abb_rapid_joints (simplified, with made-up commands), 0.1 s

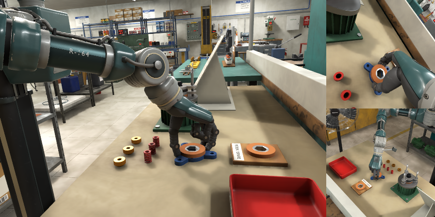R joints 92 75 -109 111 73 -39 18, 511 -269 19, -1 0 -100, 91 42 -1, 57, tips 15 10 124, 24 81 125, 6 83 125, -10 43 56, -22 42 51. Torso joints 610. Base. Camera 484 -772 264, -6 96 -28, 100 5 -7
MoveAbsJ [92.2,75.3,-109.1,111.1,73.1,-38.8,18.2], v10, fine, tool0;
g_MoveTo 56.6;
Set_thumb [15.3,10.3,124.4];
Set_index [23.8,81.0,125.5];
Set_middle [6.3,82.9,125.4];
Set_ring [-9.9,42.8,56.0];
Set_little [-21.9,41.7,50.6];
Set_torso [609.5];
Set_base [0.0,0.0,0.0];

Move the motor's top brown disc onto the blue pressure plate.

MoveAbsJ [92.2,75.3,-109.1,111.1,73.0,-38.8,18.2], v10, fine, tool0;
g_MoveTo 64.9;
Set_thumb [15.4,5.2,124.4];
Set_index [23.8,87.2,125.5];
Set_middle [6.3,88.1,125.4];
Set_ring [-9.9,41.8,57.1];
Set_little [-21.9,40.7,51.6];
